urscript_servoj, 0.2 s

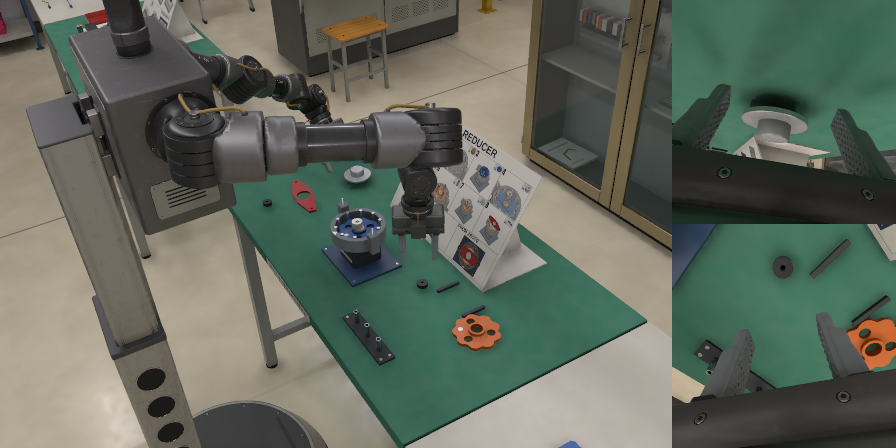R joints 85 23 -119 93 -59 -6 -79, 507 -196 129, 0 1 -100, 85 -52 0, 56. L joints 57 26 -126 10 -5 67 53, 610 398 36, 12 -60 -79, 98 20 0, 90. Torso joints 894. Base. Camera -126 -1240 1116, 32 75 -59, 89 -45 -9
servoj([1.4914, 0.3980, -2.0818, 1.6213, -1.0258, -0.0964, -1.3805]) # right
rq_move(124) # right
servoj([0.9970, 0.4525, -2.1932, 0.1826, -0.0873, 1.1706, 0.9237]) # left
rq_move(46) # left
set_torso([0.894])
set_base([0.000, 0.000, 0.0000])

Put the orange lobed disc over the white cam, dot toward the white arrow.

servoj([1.4524, 0.5070, -2.1009, 1.5239, -0.9784, -0.0825, -1.3203]) # right
servoj([0.9959, 0.4532, -2.1977, 0.1822, -0.0740, 1.1717, 0.9358]) # left
set_base([0.000, 0.000, -0.0001])
